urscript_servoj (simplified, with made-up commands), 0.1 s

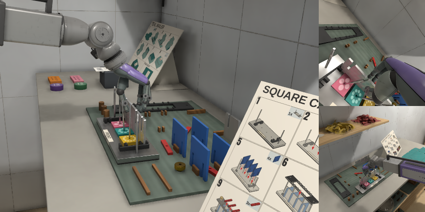R joints -1 82 109 -10 -49 5, 732 -8 900, -7 -13 -99, 100 -5 -6, 20, tips 15 29 122, 22 65 123, 4 63 123, -12 61 119, -28 63 108. Torso joints 690. Base. Camera 359 -900 1229, 43 84 -32, 90 -44 4
servoj([-0.0122, 1.4293, 0.109, -0.1829, -0.8536, 0.0918])
rq_move(201)
set_thumb([0.015, 0.029, 0.122])
set_index([0.022, 0.065, 0.123])
set_middle([0.004, 0.063, 0.123])
set_ring([-0.012, 0.061, 0.119])
set_little([-0.028, 0.063, 0.108])
set_torso([0.690])
set_base([0.000, 0.000, 0.0000])

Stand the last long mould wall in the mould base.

rq_move(207)
set_thumb([0.015, 0.030, 0.122])
set_index([0.021, 0.065, 0.123])
set_ring([-0.012, 0.063, 0.119])
set_little([-0.027, 0.066, 0.108])
set_base([0.000, 0.000, -0.0002])
